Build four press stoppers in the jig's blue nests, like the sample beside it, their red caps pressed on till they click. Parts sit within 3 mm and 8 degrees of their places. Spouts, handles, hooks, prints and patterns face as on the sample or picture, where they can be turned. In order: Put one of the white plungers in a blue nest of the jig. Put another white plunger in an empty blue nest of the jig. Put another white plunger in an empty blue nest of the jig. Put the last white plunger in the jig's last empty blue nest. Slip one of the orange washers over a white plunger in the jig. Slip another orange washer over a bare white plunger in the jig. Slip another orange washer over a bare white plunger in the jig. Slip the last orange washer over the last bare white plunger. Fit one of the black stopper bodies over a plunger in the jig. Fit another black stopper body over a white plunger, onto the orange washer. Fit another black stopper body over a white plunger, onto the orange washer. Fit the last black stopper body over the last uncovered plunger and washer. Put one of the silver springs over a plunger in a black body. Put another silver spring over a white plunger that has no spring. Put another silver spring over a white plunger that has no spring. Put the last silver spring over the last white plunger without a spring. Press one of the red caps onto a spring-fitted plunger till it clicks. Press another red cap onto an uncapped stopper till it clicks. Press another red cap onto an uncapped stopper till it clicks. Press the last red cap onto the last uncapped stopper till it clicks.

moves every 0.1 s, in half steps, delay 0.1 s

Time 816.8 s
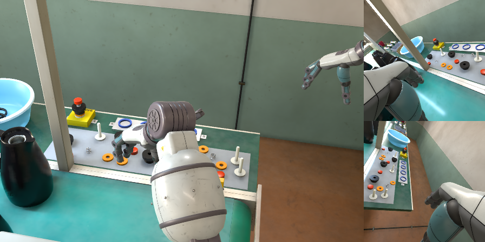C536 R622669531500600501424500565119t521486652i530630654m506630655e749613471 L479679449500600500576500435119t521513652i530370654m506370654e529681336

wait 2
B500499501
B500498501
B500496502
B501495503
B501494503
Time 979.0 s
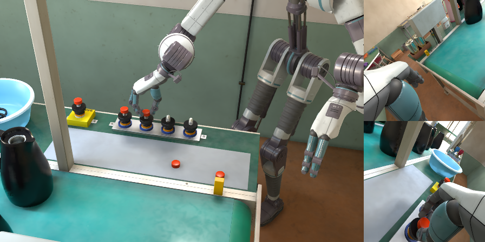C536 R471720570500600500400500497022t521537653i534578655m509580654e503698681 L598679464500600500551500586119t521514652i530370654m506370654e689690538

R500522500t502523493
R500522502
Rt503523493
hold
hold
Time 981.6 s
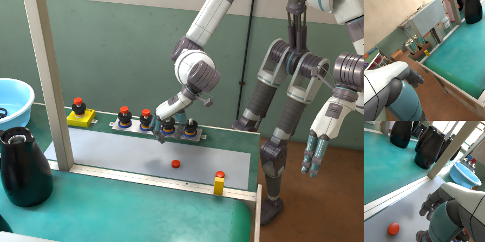C536 R497722526501600501401501485034t521531653i534585654m509586654e514696639 L598679464500600500551500586119t521514652i530370654m506370654e689690538

R528548452
R515532476498498500500
hold
hold
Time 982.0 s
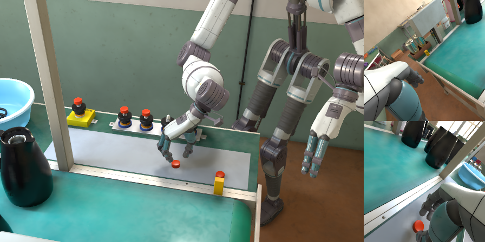C536 R502730518501600501402501483034t521531653i534585654m509586654e518697635 L598679464500600500551500586119t521514652i530370654m506370654e689690538

hold
R494512499
R490524498
R492532498
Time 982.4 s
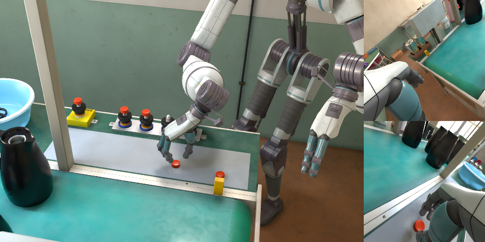C536 R501731518501600500402501482034t521531653i534585654m509586654e518697636 L598679464500600500551500586119t521514652i530370654m506370654e689690538

R496532499t500501500i500499500m500499500
R500524500t500504500i500496500m500496500
R502514500
Ri500496500m500496500
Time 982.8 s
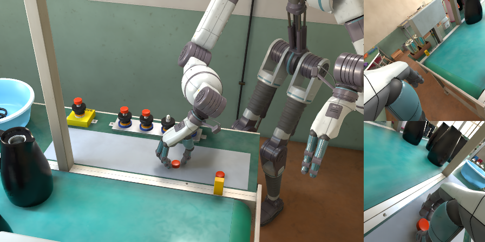C536 R500737517501600500402501482030t521533653i534583654m509583654e519698636 L598679464500600500551500586119t521514652i530370654m506370654e689690538

Rt500503500i500496500m500496500
R500504500i500495500m500496500
R500504500500500500500t500498500i500495500m500501500
Ri500495500
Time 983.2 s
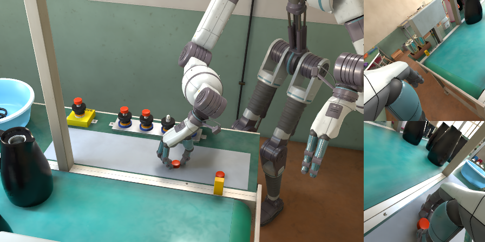C536 R500737517501600500402501482025t521535653i534579655m509580655e519698637 L598679464500600500551500586119t521514652i530370654m506370654e689690538

R502502500i499494500
R502496500i499494500
R501486504t500502500i499499499m500499500
R497466518t501507499i500499499m500498499e483496513
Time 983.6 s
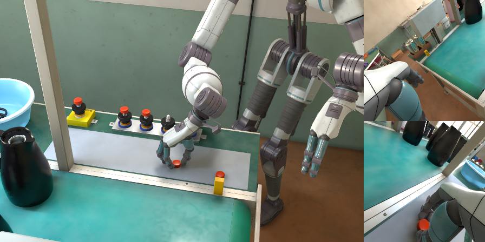C536 R501737518501600500402501482027t521531653i534575655m509582654e519698637 L598679464500600500551500586119t521514652i530370654m506370654e689690538

R493448535t501506499i500500499e475496526
R488438559i500498500m500499500e471498543
R487434577500498500500i499497499m500499500e468502557
R485434587i499496499e467502565
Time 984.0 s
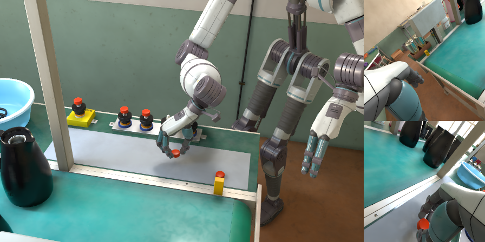C536 R499725527500600500402500482024t521534653i534577655m509581654e513698645 L598679464500600500551500586119t521514652i530370654m506370654e689690538

R486438591t500504499m500498499e469502565
R484442593t500505499i499496499e470498568
R483450597502500498500t501506499e472498572
R484464603502498498500t501506499e475498583
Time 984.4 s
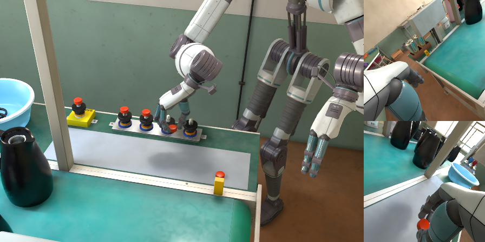C536 R496712546500600499402500481024t521534653i534576655m509580654e506698660 L598679464500600500551500586119t521514652i530370654m506370654e689690538

R484480601i500495499m499498500e481500588
R487510577
R493536547
R498532520
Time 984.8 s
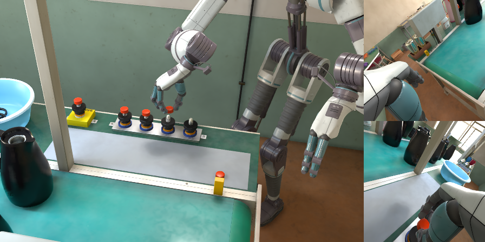C536 R493711564501600499402500480023t521534653i534576655m509580654e505699677 L598679464500600500551500586119t521514652i530370654m506370654e689690538

R499512506502500500500t501504500i499497499m500499500
hold
hold
R498506498
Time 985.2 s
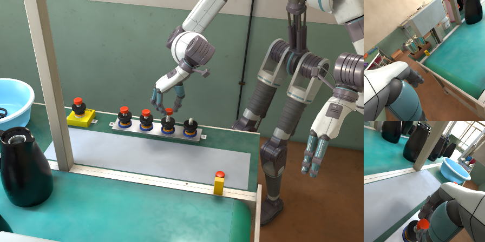C536 R493714565501600500402501480024t521534653i534576655m509580654e505699678 L598679464500600500551500586119t521514652i530370654m506370654e689690538

R496512497
R496518497
R498518500
R500516500
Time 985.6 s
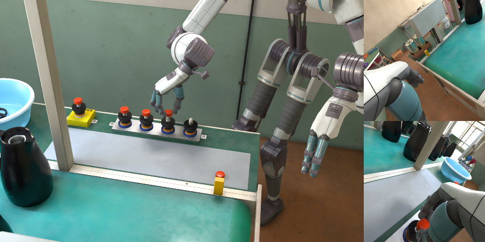C536 R492716565501600500402501480024t521534653i534576655m509580654e506700678 L598679464500600500551500586119t521514652i530370654m506370654e689690538

R502514500
R500512500
R500510500
Rt500505498
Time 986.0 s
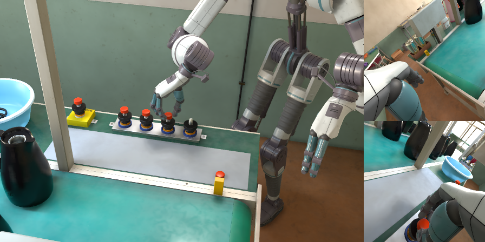C536 R492719565500600500402500480023t521534653i534576655m508580654e506700679 L598679464500600500551500586119t521514652i530370654m506370654e689690538

Rt500506498m500499499
Ri499496499m500498499
hold
Rt501508498i499495498m500497499
R500510500t502516496i499491497m500494498
